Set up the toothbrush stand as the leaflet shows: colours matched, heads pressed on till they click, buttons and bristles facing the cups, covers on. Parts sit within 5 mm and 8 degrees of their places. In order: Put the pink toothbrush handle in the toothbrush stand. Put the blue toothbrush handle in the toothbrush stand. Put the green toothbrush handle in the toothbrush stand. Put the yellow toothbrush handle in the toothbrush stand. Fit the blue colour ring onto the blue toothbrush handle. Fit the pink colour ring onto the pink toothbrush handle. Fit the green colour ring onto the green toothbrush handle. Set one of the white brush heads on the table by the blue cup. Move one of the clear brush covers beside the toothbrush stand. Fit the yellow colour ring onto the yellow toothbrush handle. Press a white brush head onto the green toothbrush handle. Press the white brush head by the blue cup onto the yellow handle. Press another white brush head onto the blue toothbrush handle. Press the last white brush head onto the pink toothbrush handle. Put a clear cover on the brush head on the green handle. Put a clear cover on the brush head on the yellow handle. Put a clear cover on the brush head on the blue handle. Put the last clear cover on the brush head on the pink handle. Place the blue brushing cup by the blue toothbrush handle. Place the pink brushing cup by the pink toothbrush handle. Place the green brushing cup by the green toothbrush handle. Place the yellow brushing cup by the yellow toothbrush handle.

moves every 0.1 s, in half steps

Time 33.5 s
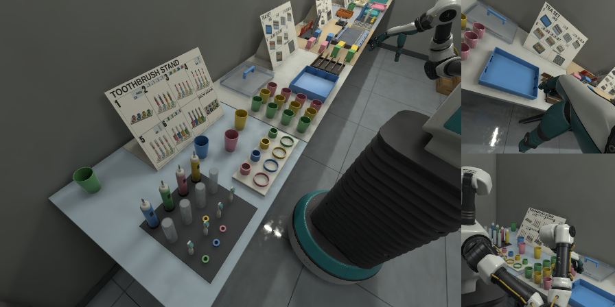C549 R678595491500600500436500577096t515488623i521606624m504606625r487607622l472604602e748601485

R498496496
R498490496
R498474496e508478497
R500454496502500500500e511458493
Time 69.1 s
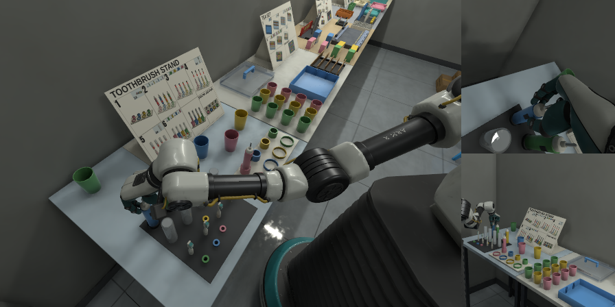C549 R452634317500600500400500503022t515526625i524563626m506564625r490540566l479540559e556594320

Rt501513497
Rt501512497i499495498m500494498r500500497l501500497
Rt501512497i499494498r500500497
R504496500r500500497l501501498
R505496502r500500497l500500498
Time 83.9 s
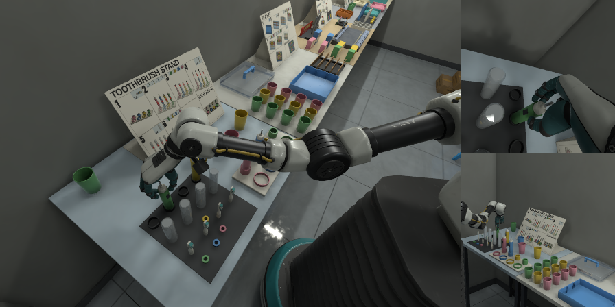C549 R461634331500600500410500456025t515527625i524568626m506566625r490540566l479540559e560591333

Rt500505500i500493500m500495500
Rt500500499i499494500m500500499
Rt500506498i499498499m500498499
Rt501513496i499496498m500496498r500500498l500500498
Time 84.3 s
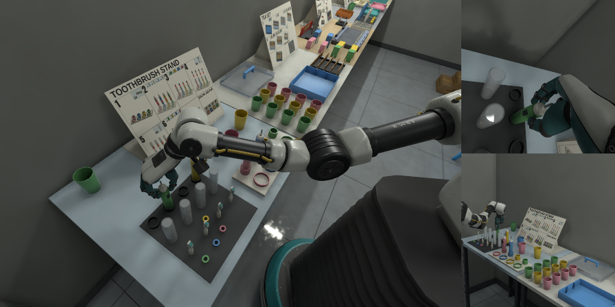C549 R461634331500600500410500456023t515527624i524564626m507565625r490540566l479540559e560591333

Rt502518495i499494498m499493498r500500497
Ri499493498r500500497l501500497
Ri499492498r500500497
Rm500492497r500500497l501501498
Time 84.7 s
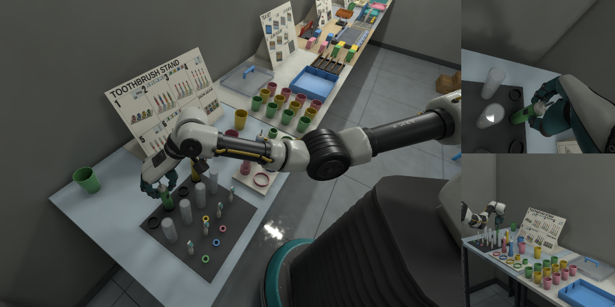C549 R461634331500600500410500456021t515529624i524565626m506565625r490540562l479540556e560591333

Rr500500497l500500498
R506494498r500500497l500500498
Rt501516495i498491497r500500497l500500498
Rt501517495m500492497r500501497l500501498
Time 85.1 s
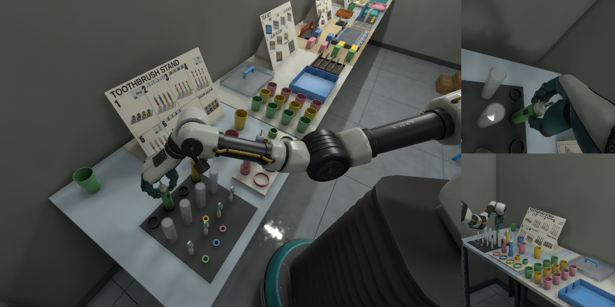C549 R462633331500600500410500456021t515529624i524565626m506565625r490540559l479540554e561591333

Rl500501498
hold
Rt502517495r499501499l500501499
R503486498
R503472498
